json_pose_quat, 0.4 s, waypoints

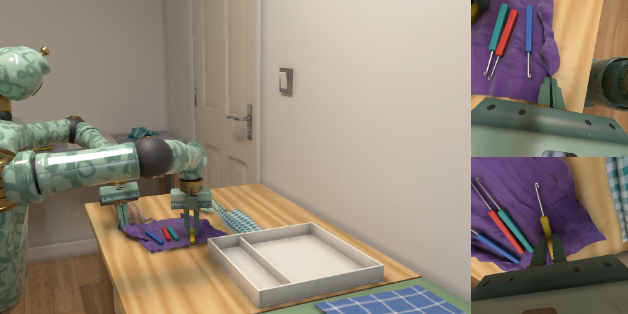R 598 -41 21, 0 0 -100, 96 -29 0, 12. L 436 89 19, 4 -50 -87, -100 0 -5, 2. Base. Camera 189 -1307 521, 39 90 -21, 92 -40 -1
{"right": {"position": [0.598, -0.041, 0.021], "rotation": [0.000, -0.804, -0.595, 0.001], "gripper": 0.012}, "left": {"position": [0.436, 0.089, 0.019], "rotation": [0.166, 0.679, -0.687, 0.198], "gripper": 0.002}, "base": [0.000, 0.000, 0.000]}

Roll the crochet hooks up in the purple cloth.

{"right": {"position": [0.596, -0.040, 0.038], "gripper": 0.010}, "left": {"rotation": [0.167, 0.678, -0.688, 0.197], "gripper": 0.004}}
